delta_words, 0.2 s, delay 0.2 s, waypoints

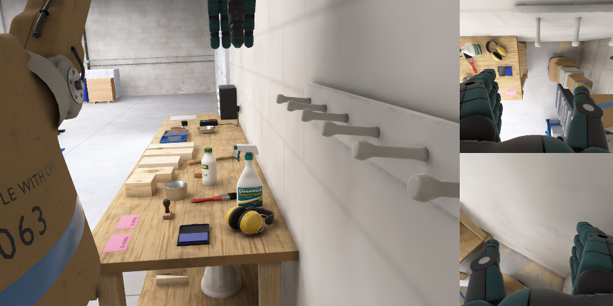R 89 550 139, 70 50 51, 52 13 -84, 156, tips 0 -96 181, 43 93 184, 14 93 184, -14 93 184, -43 93 184. L 12 -35 916, 0 100 0, 6 0 -100, 156, tips 0 97 180, 43 -93 183, 14 -93 183, -14 -93 183, -43 -93 183. Camera 1519, -1 25 97, 100 4 0

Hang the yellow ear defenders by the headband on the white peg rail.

R right 0 tipaway 0 L right 9 down 10 away 21 tipaway 0
